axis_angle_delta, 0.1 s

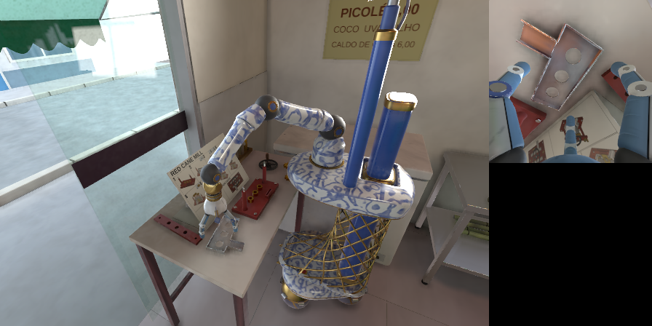R 380 482 68, 1 0 -100, 99 16 1, 134, tips 0 -75 146, 65 38 146, -65 37 147. Base. Camera -50 1011 772, 41 -74 -53, -89 -46 -4

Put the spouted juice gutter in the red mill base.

position: 0.0 0.0 -1.4; gripper: 13.3; thumb: 0.0 0.0 0.1; index: 0.0 0.0 0.1; middle: 0.0 0.0 0.0
base: 0.0 0.0 0.0
